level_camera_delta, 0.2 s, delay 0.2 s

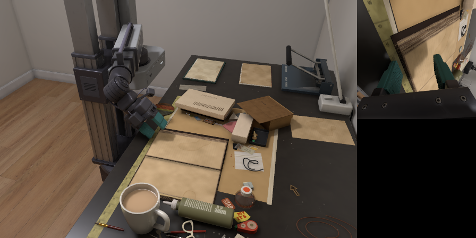R -77 579 790, 68 71 -20, 68 -71 -20, 59. Base. Camera 617, 0 56 83, 100 0 0

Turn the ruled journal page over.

R512500497500498500499 B500500500
